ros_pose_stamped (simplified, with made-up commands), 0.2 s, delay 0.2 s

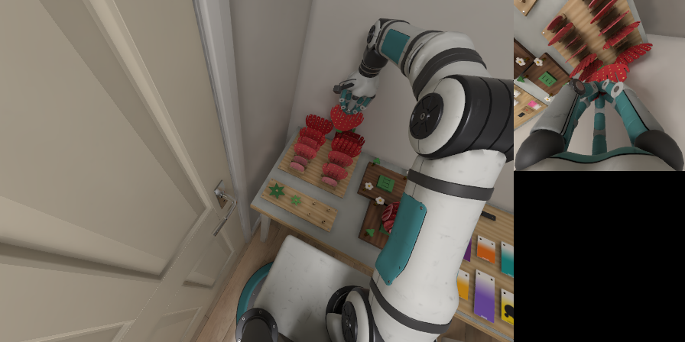R 665 210 270, 0 1 -100, 100 -1 0, 9, tips 0 -10 147, 9 -3 148, 7 11 147, -7 12 147, -9 -3 148. Base. Camera 1 220 831, 44 24 -87, 48 -88 0
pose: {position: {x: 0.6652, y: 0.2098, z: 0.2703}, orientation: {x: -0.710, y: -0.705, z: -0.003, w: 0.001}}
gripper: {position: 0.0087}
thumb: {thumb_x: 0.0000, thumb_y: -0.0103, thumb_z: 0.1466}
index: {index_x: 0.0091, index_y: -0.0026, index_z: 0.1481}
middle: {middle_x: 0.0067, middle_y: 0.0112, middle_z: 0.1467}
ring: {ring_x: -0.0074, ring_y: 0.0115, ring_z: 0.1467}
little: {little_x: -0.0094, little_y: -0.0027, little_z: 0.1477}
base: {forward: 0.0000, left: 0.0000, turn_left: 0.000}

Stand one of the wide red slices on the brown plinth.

pose: {position: {x: 0.6520, y: 0.1171, z: 0.2905}, orientation: {x: -0.710, y: -0.704, z: 0.000, w: 0.001}}
gripper: {position: 0.0000}
thumb: {thumb_x: 0.0000, thumb_y: -0.0073, thumb_z: 0.1446}
index: {index_x: 0.0030, index_y: 0.0012, index_z: 0.1442}
middle: {middle_x: 0.0039, middle_y: 0.0056, middle_z: 0.1436}
ring: {ring_x: -0.0049, ring_y: 0.0068, ring_z: 0.1443}
little: {little_x: -0.0044, little_y: 0.0003, little_z: 0.1437}
